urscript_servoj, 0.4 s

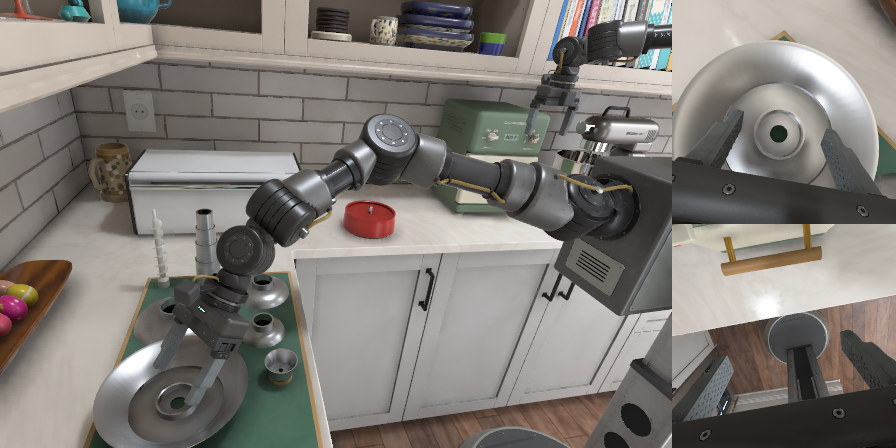R joints 158 -8 -136 87 -28 70 -162, 457 4 338, 0 0 -100, 0 -100 0, 110. L joints 125 65 89 66 28 14 65, -19 970 65, -36 50 -79, 82 57 -1, 80. Torso joints 705. Camera -456 883 532, 86 -26 -44, -25 -97 8
servoj([2.7659, -0.1459, -2.3678, 1.5118, -0.4858, 1.2217, -2.8314]) # right
rq_move(0) # right
servoj([2.1830, 1.1327, 1.5492, 1.1448, 0.4915, 0.2369, 1.1402]) # left
rq_move(70) # left
set_torso([0.705])

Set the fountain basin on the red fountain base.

servoj([2.7664, -0.1446, -2.3678, 1.5134, -0.4858, 1.2208, -2.8316]) # right
servoj([2.1269, 1.1785, 1.6527, 1.1155, 0.4320, 0.2213, 1.1297]) # left
